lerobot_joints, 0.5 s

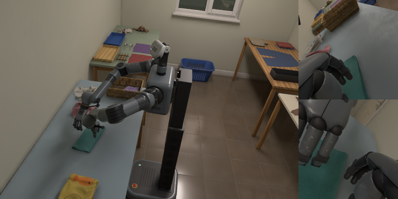R joints 74 21 -87 78 83 -35 -7, 564 148 880, 1 0 -100, 24 97 0, 43, tips 17 17 123, 26 77 125, 6 77 124, -15 77 121. L joints 80 82 -108 119 123 -27 -61, 446 200 886, 0 0 -100, -13 99 0, 43, tips 17 -17 124, 26 -77 125, 6 -77 124, -15 -77 121. Torso joints 711. Base. Camera -18 1423 2098, 7 -82 -57, -98 -15 9
{"right_j1.pos": 74.1, "right_j2.pos": 21.5, "right_j3.pos": -87.2, "right_j4.pos": 77.5, "right_j5.pos": 83.1, "right_j6.pos": -34.9, "right_j7.pos": -6.7, "right_grip.pos": 45, "right_thumb_x.pos": 16.6, "right_thumb_y.pos": 17.3, "right_thumb_z.pos": 123.2, "right_index_x.pos": 26.3, "right_index_y.pos": 76.7, "right_index_z.pos": 124.7, "right_middle_x.pos": 5.6, "right_middle_y.pos": 77.0, "right_middle_z.pos": 124.4, "right_ring_x.pos": -15.3, "right_ring_y.pos": 76.8, "right_ring_z.pos": 121.1, "left_j1.pos": 80.1, "left_j2.pos": 81.6, "left_j3.pos": -107.6, "left_j4.pos": 119.2, "left_j5.pos": 123.5, "left_j6.pos": -27.3, "left_j7.pos": -60.8, "left_grip.pos": 45, "left_thumb_x.pos": 16.7, "left_thumb_y.pos": -17.0, "left_thumb_z.pos": 123.6, "left_index_x.pos": 26.2, "left_index_y.pos": -76.5, "left_index_z.pos": 124.7, "left_middle_x.pos": 5.6, "left_middle_y.pos": -76.9, "left_middle_z.pos": 124.4, "left_ring_x.pos": -15.3, "left_ring_y.pos": -77.4, "left_ring_z.pos": 121.3, "t1.pos": 710.5, "forward.pos": 0.0, "left.pos": 0.0, "turn_left.pos": 0.0}

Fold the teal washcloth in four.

{"right_j1.pos": 72.7, "right_j2.pos": 14.5, "right_j3.pos": -84.7, "right_j4.pos": 67.2, "right_j5.pos": 91.2, "right_j6.pos": -37.8, "right_j7.pos": -21.7, "right_grip.pos": 45, "right_thumb_x.pos": 16.6, "right_thumb_y.pos": 17.0, "right_thumb_z.pos": 123.2, "right_index_x.pos": 26.5, "right_index_y.pos": 76.7, "right_index_z.pos": 124.7, "right_middle_x.pos": 5.6, "right_middle_y.pos": 77.0, "right_middle_z.pos": 124.3, "right_ring_x.pos": -15.5, "right_ring_y.pos": 76.8, "right_ring_z.pos": 121.0, "left_j1.pos": 75.1, "left_j2.pos": 75.0, "left_j3.pos": -103.2, "left_j4.pos": 113.3, "left_j5.pos": 126.0, "left_j6.pos": -32.0, "left_j7.pos": -70.6, "left_grip.pos": 45, "left_thumb_x.pos": 16.8, "left_thumb_y.pos": -16.8, "left_thumb_z.pos": 123.6, "left_index_x.pos": 26.5, "left_index_y.pos": -76.5, "left_index_z.pos": 124.7, "left_middle_x.pos": 5.6, "left_middle_y.pos": -76.9, "left_middle_z.pos": 124.4, "left_ring_x.pos": -15.5, "left_ring_y.pos": -77.4, "left_ring_z.pos": 121.3, "t1.pos": 710.5, "forward.pos": -0.1, "left.pos": 0.0, "turn_left.pos": 0.0}
